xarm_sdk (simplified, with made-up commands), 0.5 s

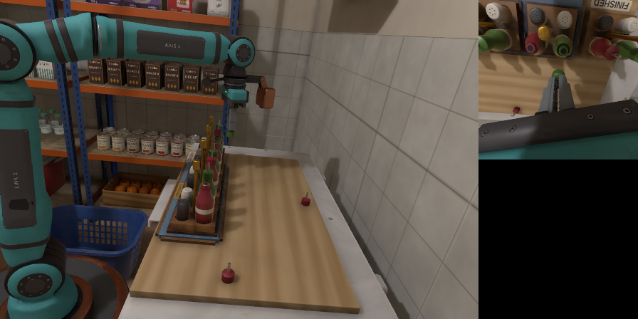R 570 266 189, 1 0 -100, -34 94 0, 5. Camera 603 -657 472, 0 92 -39, 99 4 9
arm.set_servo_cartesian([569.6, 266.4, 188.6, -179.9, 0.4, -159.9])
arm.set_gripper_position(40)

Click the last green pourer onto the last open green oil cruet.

arm.set_servo_cartesian([527.1, 270.4, 188.9, -180.1, 0.0, -159.9])
arm.set_gripper_position(2)
